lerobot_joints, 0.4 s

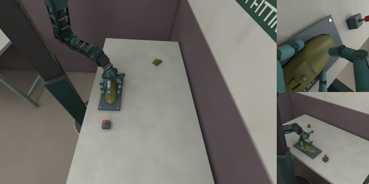R joints 70 -29 124 10 -60 100, 111 -244 52, -34 -50 -79, -94 14 32, 71, tips 0 -53 152, 19 11 148, -49 29 153. Torso joints 811. Base. Camera -30 -694 724, 35 45 -82, 82 -57 4
{"j1.pos": 69.6, "j2.pos": -29.4, "j3.pos": 124.1, "j4.pos": 10.3, "j5.pos": -60.4, "j6.pos": 99.5, "grip.pos": 48, "thumb_x.pos": 0.0, "thumb_y.pos": -52.5, "thumb_z.pos": 152.4, "index_x.pos": 19.0, "index_y.pos": 10.9, "index_z.pos": 147.5, "middle_x.pos": -49.4, "middle_y.pos": 28.5, "middle_z.pos": 152.6, "t1.pos": 811.1, "forward.pos": 0.0, "left.pos": 0.0, "turn_left.pos": 0.0}

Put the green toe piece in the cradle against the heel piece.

{"j1.pos": 69.3, "j2.pos": -29.3, "j3.pos": 124.4, "j4.pos": 10.0, "j5.pos": -61.0, "j6.pos": 100.0, "grip.pos": 76, "thumb_x.pos": 0.0, "thumb_y.pos": -67.8, "thumb_z.pos": 151.5, "index_x.pos": 46.9, "index_y.pos": 27.3, "index_z.pos": 152.7, "middle_x.pos": -62.7, "middle_y.pos": 36.0, "middle_z.pos": 150.8, "t1.pos": 810.7, "forward.pos": 0.0, "left.pos": 0.0, "turn_left.pos": 0.0}
